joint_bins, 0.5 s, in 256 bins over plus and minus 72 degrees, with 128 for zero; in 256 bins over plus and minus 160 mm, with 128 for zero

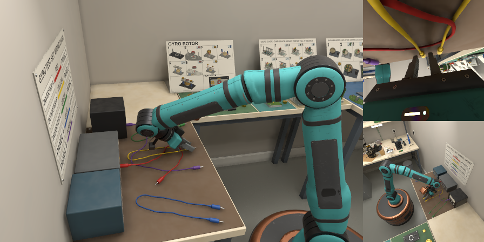R joints 18 14 106 -29 101 147, 555 -270 21, -71 -27 -65, 35 -93 0, 25. Base. Camera 638 604 663, -4 -86 -51, -100 3 4

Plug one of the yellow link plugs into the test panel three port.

128 128 128 128 128 128 1 128 128 128
